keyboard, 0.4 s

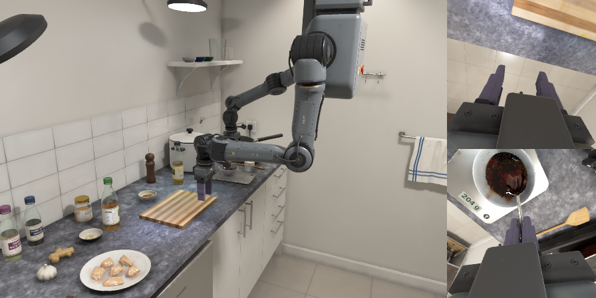R 63 568 1920, 10 99 10, -70 0 71, 9. L -66 554 1273, 0 100 0, 36 0 93, 55. Base. Camera 708, 0 28 96, 100 -1 0

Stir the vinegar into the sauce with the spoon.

R> d3 s16 x9
